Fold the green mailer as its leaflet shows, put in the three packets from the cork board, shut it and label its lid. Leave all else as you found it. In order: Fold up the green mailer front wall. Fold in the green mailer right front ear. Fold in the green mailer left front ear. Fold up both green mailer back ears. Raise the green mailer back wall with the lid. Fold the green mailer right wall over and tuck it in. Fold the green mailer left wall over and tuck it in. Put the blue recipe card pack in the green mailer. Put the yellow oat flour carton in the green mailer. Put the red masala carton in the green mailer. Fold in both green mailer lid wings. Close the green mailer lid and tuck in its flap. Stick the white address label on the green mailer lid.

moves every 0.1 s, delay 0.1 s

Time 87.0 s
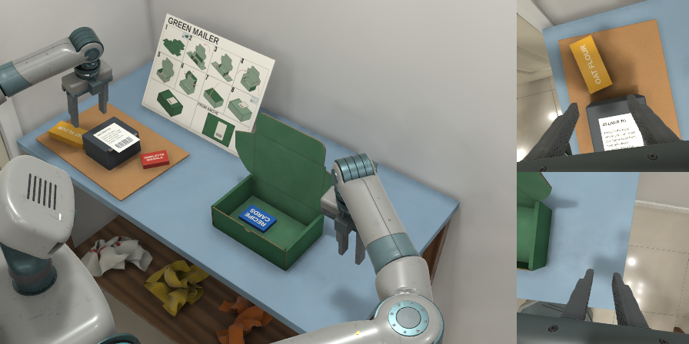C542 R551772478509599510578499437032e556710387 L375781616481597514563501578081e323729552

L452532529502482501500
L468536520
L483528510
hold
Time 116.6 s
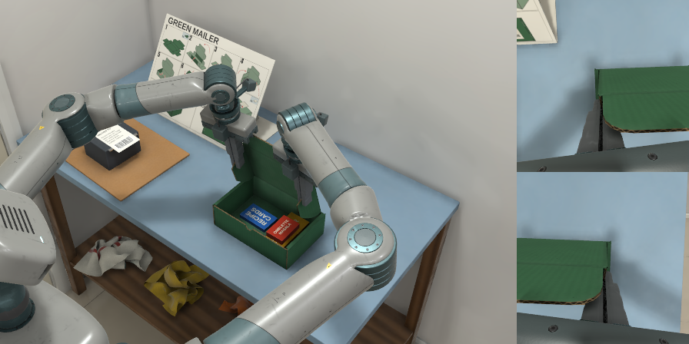C542 R527770517513597518570504429002e544709426 L488770550515598516584496446002e396718530

R487522483522499481500 L485522484523501482500e449522516
R488525483522497479500 L485525486526504482500e455523512
R490528484521495476500 L486528488528506483500
R492529485520493475500 L487529491529507485500
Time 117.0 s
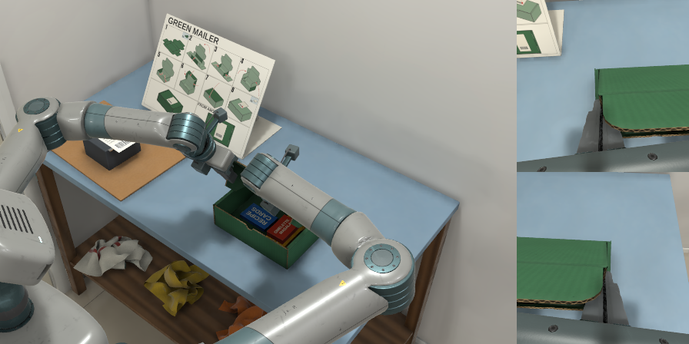C542 R523777512534583543573505432002e551712416 L483777545535584542581495442002e378725535

R494522489515494480500e502523503 L490522493523506489500
R496512494508497489526e500512504 L494513495513503494500
R498504497503499496500
hold
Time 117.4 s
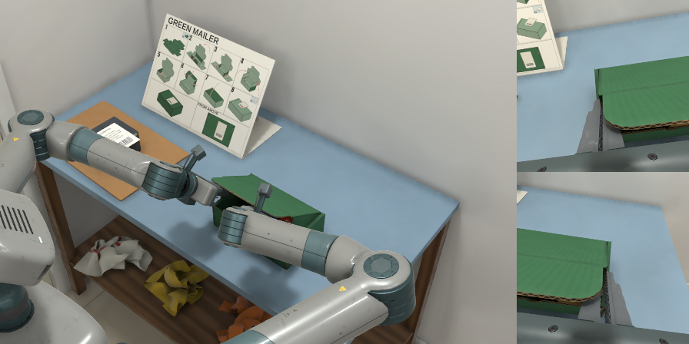C542 R522784509548566558577500437022e552719416 L480784543547566558578500437002e370735537

hold
hold
R493491491497500502500
R482479478494500505500
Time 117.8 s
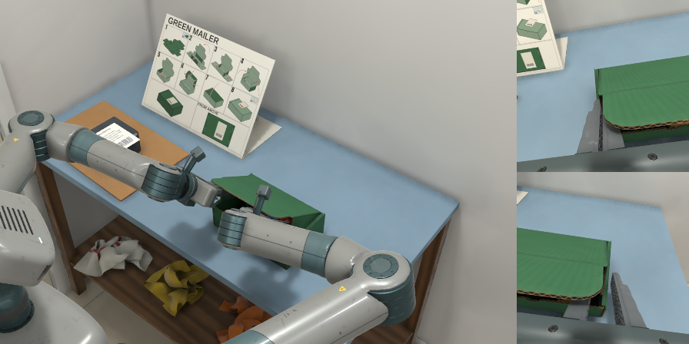C542 R522785509548566558577500437028e552719416 L480785543547566558578500437002e370735537

R490475469492495510500e510473470
R513482468491487515500e525479433
R534490477491481520500e530490414
R541495492493477523500
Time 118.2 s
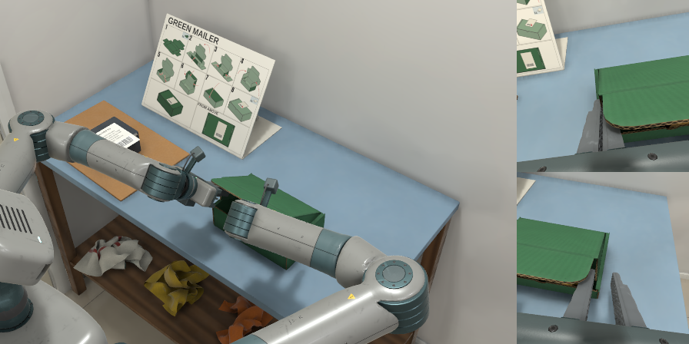C542 R521778499534576555582504443028e555712407 L480785543548566558577500437002e371735537

R538495511494477523500
R531495530495477522500
R525496542496478521540
R520497545496480519540
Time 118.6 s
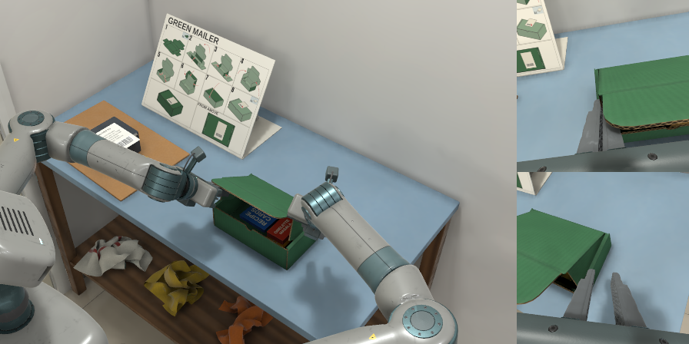C542 R535777506493586551591526468028e562715389 L480785542547566558578500437002e370735537

R516498543496482517540 L499499501500500499500
R513498541497483516540
R505500540497485514540
R497501541498486513538
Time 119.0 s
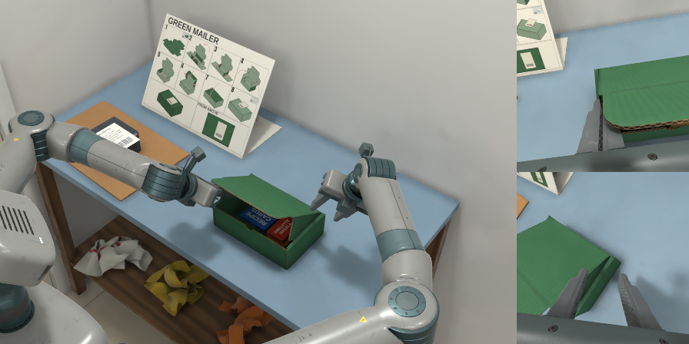C542 R540777519469584544590541484066e559721401 L480785542548566558577500437002e370735537

R484503543498489510500e466515567
R468506545e465509561
R453509546e466505554
R445511546e466506549
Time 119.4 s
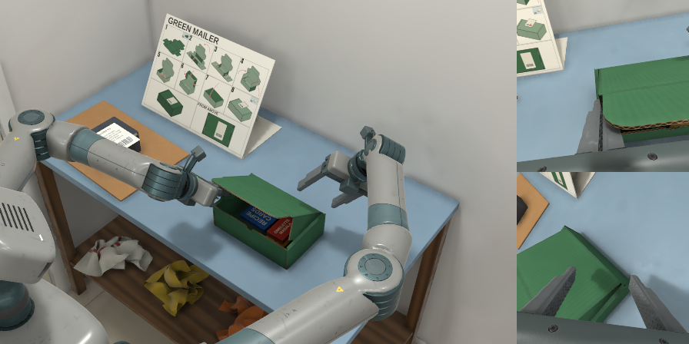C542 R534779534454581537585552493090e549726423 L480785543548566558577500437002e370735537

R445509544e466506545 L499499499
R452508538e468506538
R464507527501500500500e474506529
R479504515
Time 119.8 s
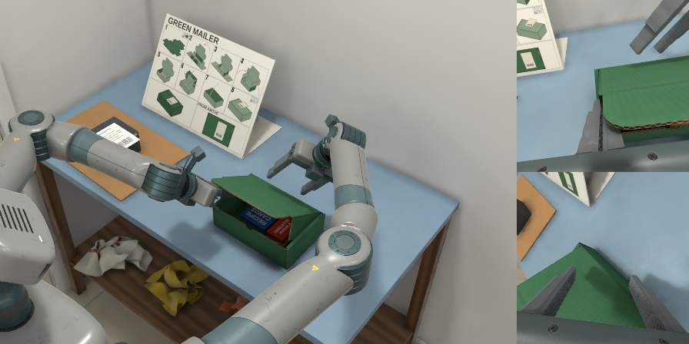C542 R516782549455581537586551493090e538727437 L480785543548566558578500437002e370735537

hold
hold
hold
hold
hold
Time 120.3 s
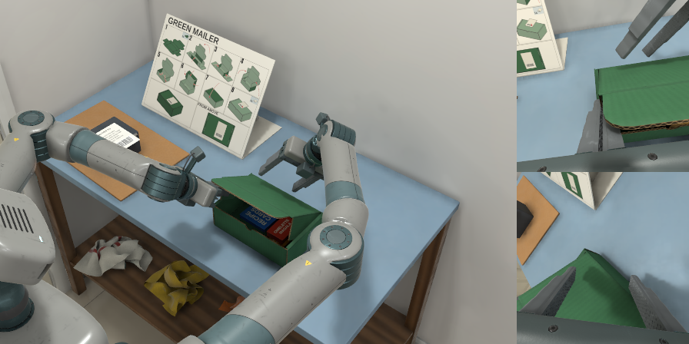C542 R513783551454581537586551494090e534728441 L480785543548566558578500437002e370735537

hold
R500498498
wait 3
R498506498
R496513497
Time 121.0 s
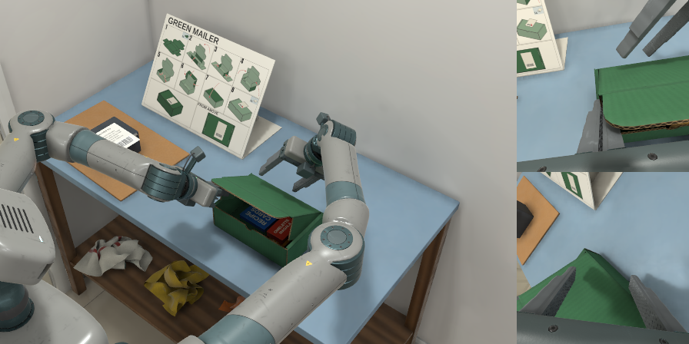C542 R513783551454581537586551494090e535728441 L480785543548566558578500437002e370735537

R495517496
R495515496 L500499499500500500526
R497509496
hold
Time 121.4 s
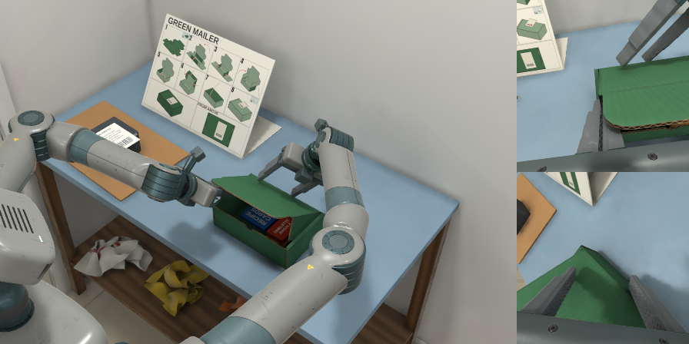C542 R512788550454581537586551494090e536731440 L480785543548566558578500437025e370735537

hold
L497497497
L487488485496500503500
L477476470492500506500
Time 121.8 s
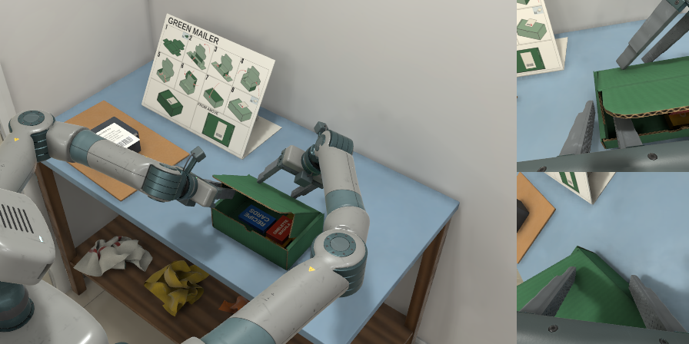C542 R512789550454581537585552493090e536731439 L480785542548566558577500437028e370735537

L479463459493500506500e503470500
L488457453496501503500e514467497
L500457448500501500500
L509460446502501497472
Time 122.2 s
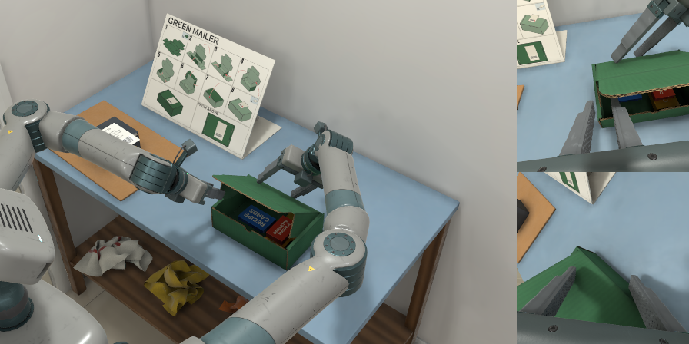C542 R512789550454581537585552493090e536731439 L474774531545572553577499437028e371727537

L518462447504502495500
L525464453504502494500
R499499499 L531470468504502494500e539482487
L532477484503501495500e530488489
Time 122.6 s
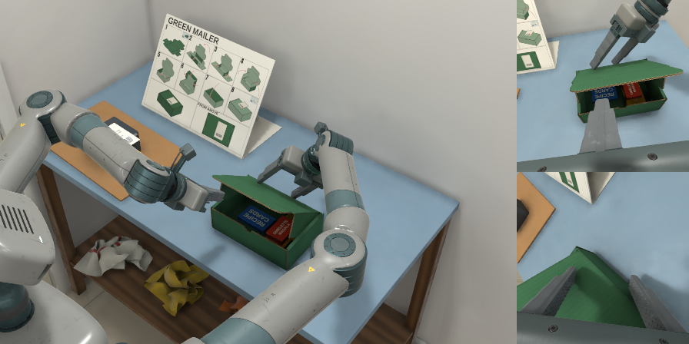C542 R512789550454581537585552493090e536732439 L479761514549568555576498435000e384718533

L524486495502501497500
hold
hold
hold
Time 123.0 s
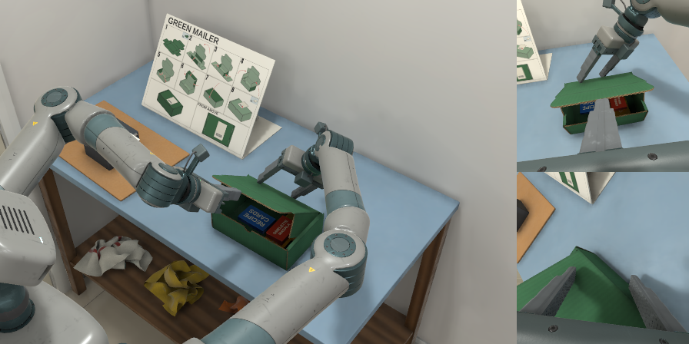C542 R512789550454581537585552493090e536732440 L488756510552564556575497434000e392715530

hold
hold
L503500502499498501500
L507502504498497502500
L509505507498497502500
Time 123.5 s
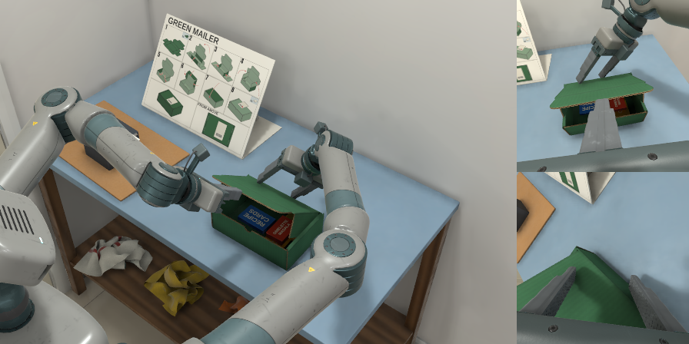C542 R512789550454581537586551493090e536732439 L489756510552564556575496434000e393715530

L508507508
L506508508
L505508507501500499500
L503509505502500498500
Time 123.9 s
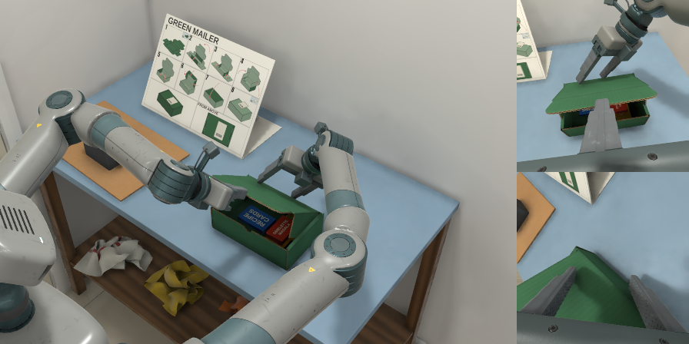C542 R512789550454581537585552493090e536732439 L492758513549566556577497436000e395717530

L502512504502500498500
L501515502502500498500
L500518502
L499520501498500502500
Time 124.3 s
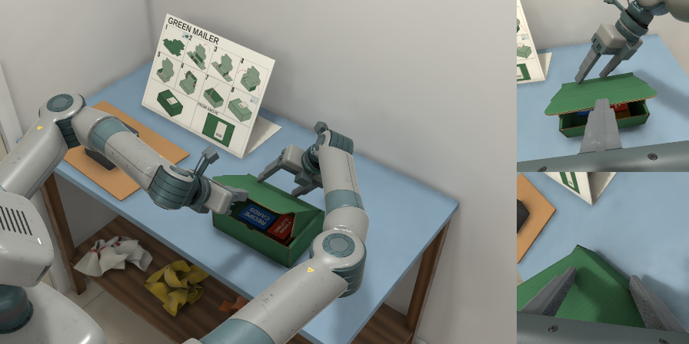C542 R512789550455581538586551494090e536732440 L492760513551564558577496436000e395719530

L499521500494500504500
R497502497498500500500 L498523499491500507500e499509501
R496502497 L498526498488500509500e499509501
R495501497498498501500 L500528500486500511500e501509500
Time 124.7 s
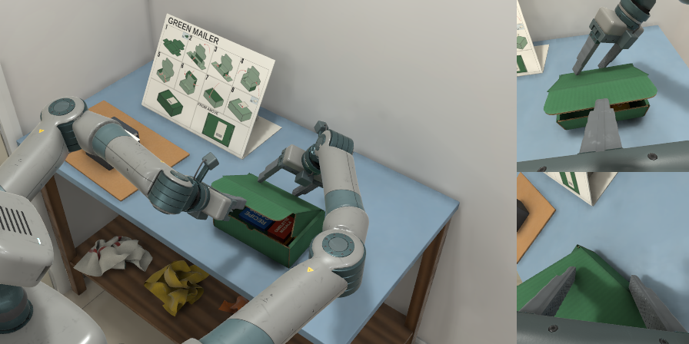C542 R512789550455581538586551495090e536732440 L491765511548568554577496436000e395722530

R494500498498497501500 L502529502484500511500
L508528503482502508500
R494500498 L514525504481504505500
L517518509482504505500
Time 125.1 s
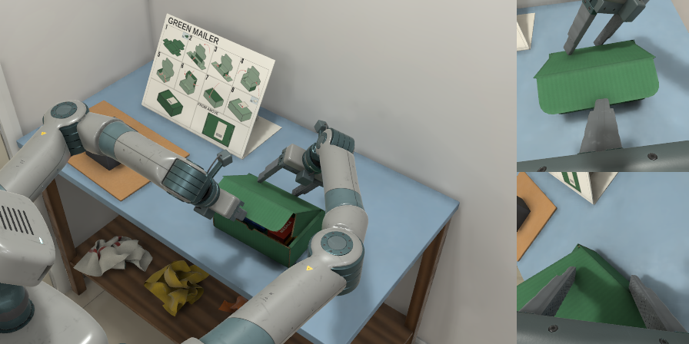C542 R512789550453581536586551496090e535732441 L491775511539583540577495437000e395725531

L518511514484503506500
L517504517485501508500
L515502516486501509500
R498505498 L509506510489500507500
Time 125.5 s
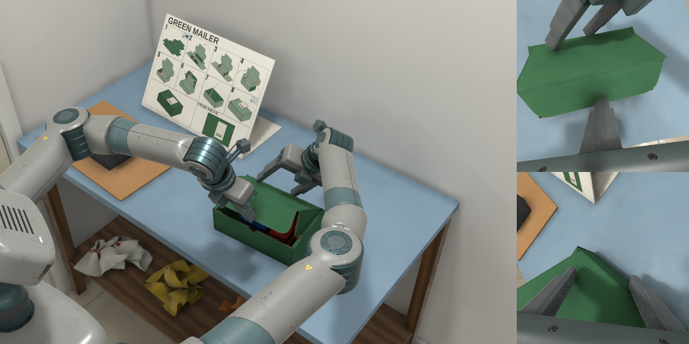C542 R511788550453581536586551496090e535732441 L497780516531593519576487436000e397729530

R498511498 L502514502493500505500
R498514498 L497520498
R498514497 L496521497499500501500e500511500
R498512497 L497515499
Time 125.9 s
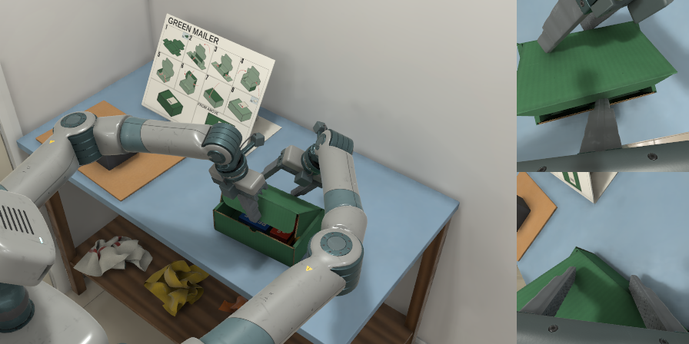C542 R511790551453580536585552496090e534733441 L498785517525596511577487437000e399732529

R499512497 L498507498
R499514497 L493495492
R499517497 L488486485
R499521498 L489486487
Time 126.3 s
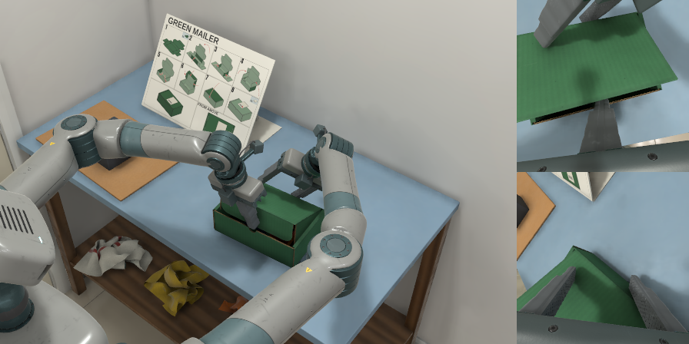C542 R511792550452580536585552496090e534735441 L497787515525596510577487437000e398732530

R499523498 L493491492
R499519499
hold
hold
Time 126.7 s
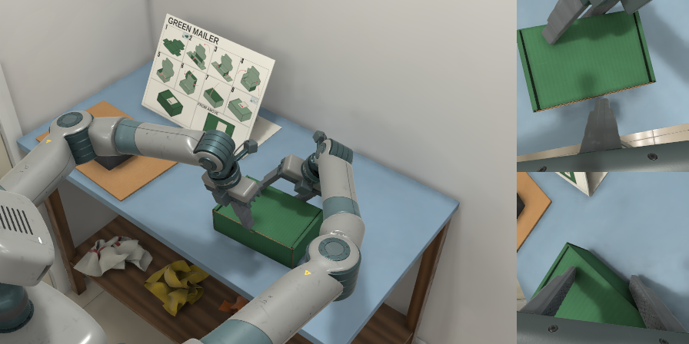C542 R511797550452580536585553496090e534737441 L495784512526596511577487437000e397731530

hold
hold
hold
L500500500
hold
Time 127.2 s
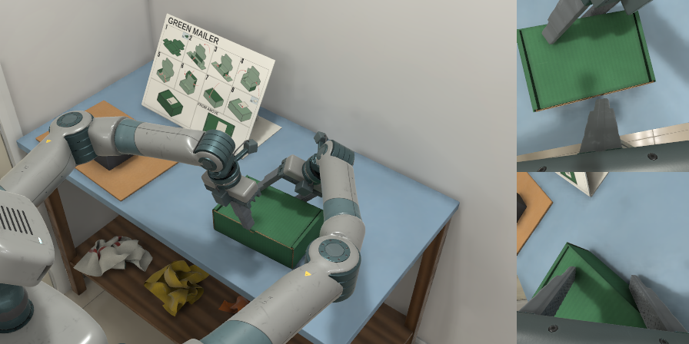C542 R511797550451579536584554497090e534738441 L495784512526596511577487437000e397731530

hold
R501503502e494495505 L485495514503500502540
R505494503499501496500 L470490528505501504540
R515474499496506495500 L454484543508501507540
R525455491493513494500 L446480550509501508535e463478511
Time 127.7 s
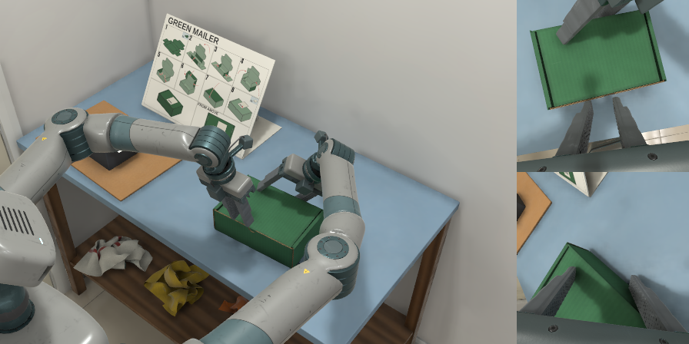C542 R512796551452580535585553495090e533736442 L489782518523596514577491436043e394729531

R535449474492517494500 L441477553511501510500
R541457457491519494500e530458465 L439476554511501510500
R545467447490519495500 L439479555511501510500
R545474444490518495460 L439483557511501510500
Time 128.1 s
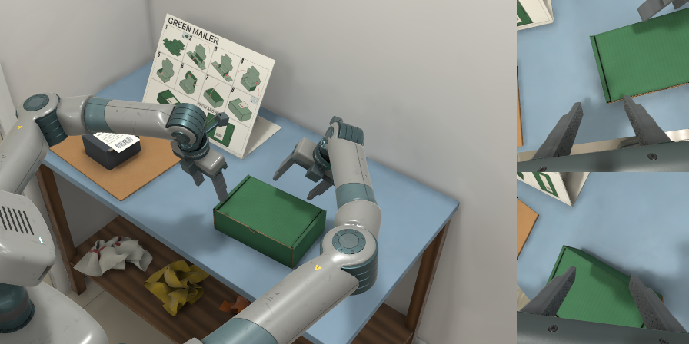C542 R526780539467587535585544471090e543720430 L467774539512596527576509435069e376720535

R539480449491516496460 L437488558511501510500
R531484458493512497460e516481469 L437492558512501511500e457492503
R519489473495508498460 L437497557512501511500e458495502
R509494486497503499467 L437502557512501511500e459499501
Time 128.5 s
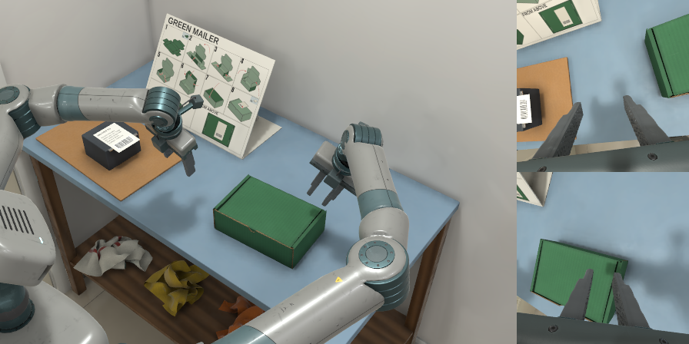C542 R537774526475591533581538455018e549714419 L448771556502592538573525436069e364718537

R502498495499501500500 L437507557512501510500e460504500
L438509558511501510500e461507499
L438510557511501510500e463508498
L440510555511501510500e465508497
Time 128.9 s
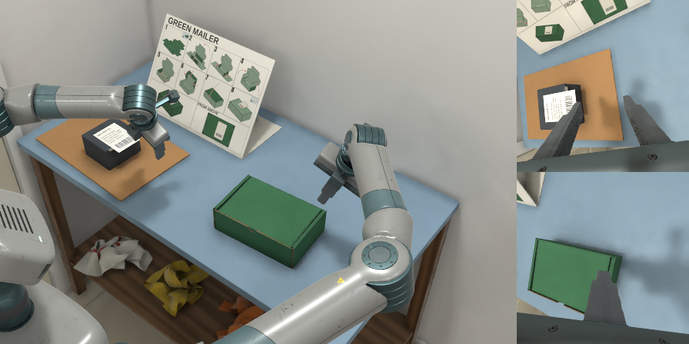C542 R539774524476592532580537453000e550711417 L427774576492586550568541439069e349718537

L447509548511501508500e468506496
L456508539509501507500
L473504525
L487501511
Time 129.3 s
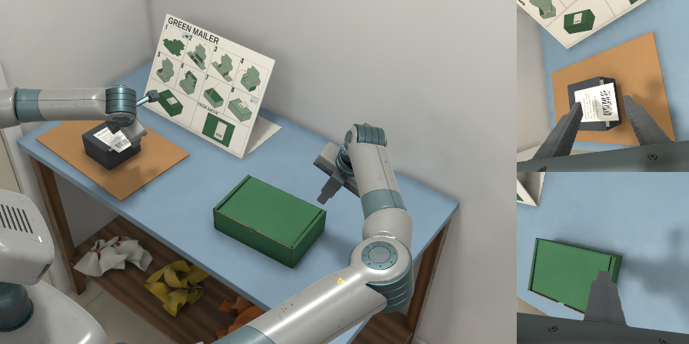C542 R539773524476592532580537453000e550711417 L408777593484579560562555444069e336720535

hold
hold
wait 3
L501498498
hold
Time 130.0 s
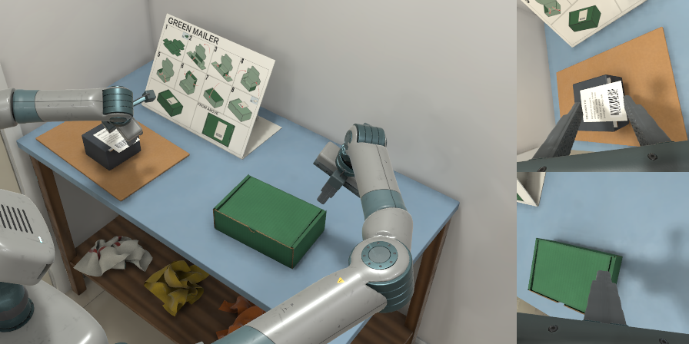C542 R539773524476592532580537453000e550711417 L407778594484578560562555445069e335721535

hold
hold
hold
L496511501
L492524503
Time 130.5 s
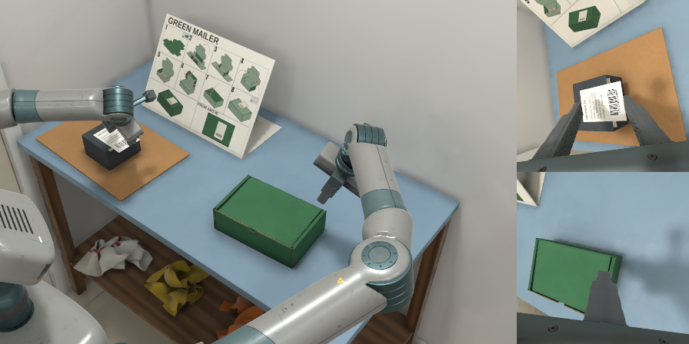C542 R539773524476592532580537453000e550711417 L408777594484578560562555445069e335720535

L488532506501500501500
L488532508
L489525508
L492516506
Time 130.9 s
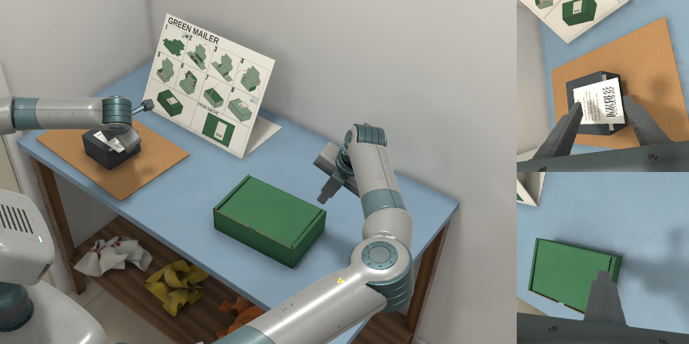C542 R539773524476592532580537453000e550711417 L405787596483578561562556445069e333725535

L497504501
L503493496500500500479
L506486493
L508484492500500500460
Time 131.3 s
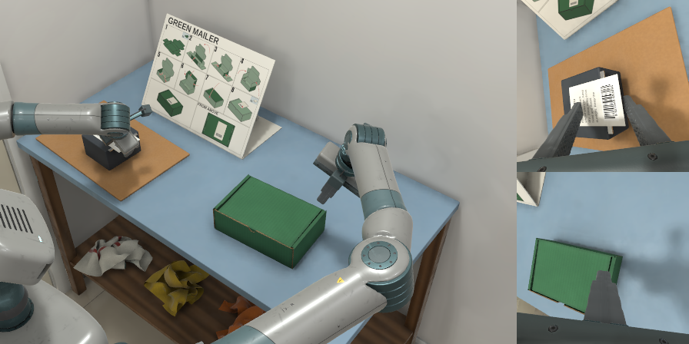C542 R538773524476592532580537453000e550711417 L403790597483578561562556445052e333727535

L507486493500500500476
L506490494500500500473
L503493496
L504497495499501499500e505497501
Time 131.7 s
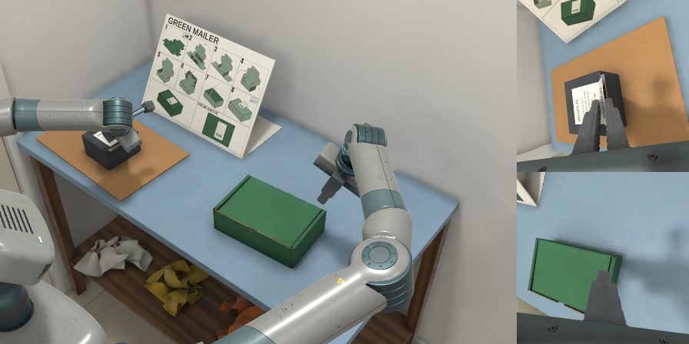C542 R538773524476592532580537453000e550711417 L405785596483577561562557445000e334725535

Le502496500
hold
L499499499
L499498500
